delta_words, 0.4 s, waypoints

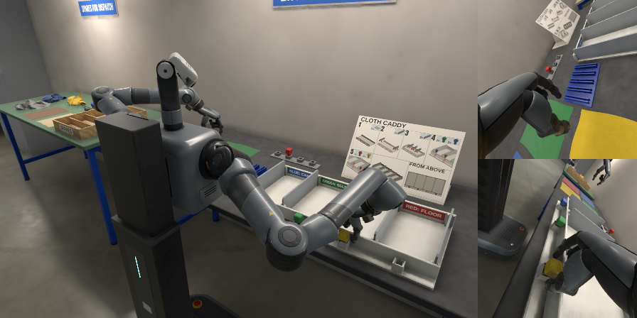R 321 667 818, -1 100 1, -63 -2 78, 29, tips 17 15 123, 26 77 125, 6 44 75, -13 40 67. L -145 524 1428, 0 100 0, -99 0 -12, 31, tips 17 -14 123, 26 -79 125, 6 -44 75, -13 -40 67. Base. Camera 728, -2 43 90, 100 4 0

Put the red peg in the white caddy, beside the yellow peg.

R up 88 away 13 cw 2 open 1t499500500i500500500m500501500r500500500 L right 0 close 1t500500500m500500500r500500499 B500500500
